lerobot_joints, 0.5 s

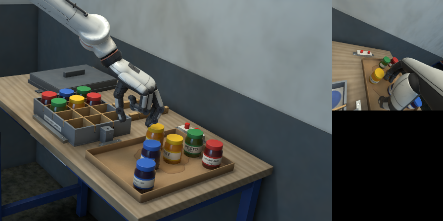R joints 14 7 116 -37 27 38, 626 -167 120, 3 -1 -100, 83 -55 3, 59, tips 21 27 176, 34 106 178, 9 107 178, -14 58 94, -31 56 84. Torso joints 453. Base. Camera 9 -1335 690, 49 79 -38, 87 -48 12
{"j1.pos": 14.2, "j2.pos": 7.3, "j3.pos": 115.7, "j4.pos": -37.5, "j5.pos": 26.5, "j6.pos": 37.6, "grip.pos": 43, "thumb_x.pos": 21.0, "thumb_y.pos": 26.5, "thumb_z.pos": 176.4, "index_x.pos": 34.1, "index_y.pos": 106.4, "index_z.pos": 178.3, "middle_x.pos": 9.1, "middle_y.pos": 107.0, "middle_z.pos": 177.8, "ring_x.pos": -13.7, "ring_y.pos": 57.5, "ring_z.pos": 93.7, "little_x.pos": -30.6, "little_y.pos": 56.0, "little_z.pos": 84.3, "t1.pos": 452.9, "forward.pos": 0.0, "left.pos": 0.0, "turn_left.pos": 0.0}

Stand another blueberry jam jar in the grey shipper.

{"j1.pos": 24.9, "j2.pos": 13.0, "j3.pos": 108.9, "j4.pos": -21.6, "j5.pos": 23.3, "j6.pos": 15.9, "grip.pos": 43, "thumb_x.pos": 21.1, "thumb_y.pos": 26.3, "thumb_z.pos": 176.4, "index_x.pos": 34.0, "index_y.pos": 106.5, "index_z.pos": 178.3, "middle_x.pos": 9.1, "middle_y.pos": 107.0, "middle_z.pos": 177.8, "ring_x.pos": -13.7, "ring_y.pos": 57.0, "ring_z.pos": 93.0, "little_x.pos": -30.3, "little_y.pos": 56.0, "little_z.pos": 84.4, "t1.pos": 452.9, "forward.pos": 0.0, "left.pos": 0.1, "turn_left.pos": 0.0}
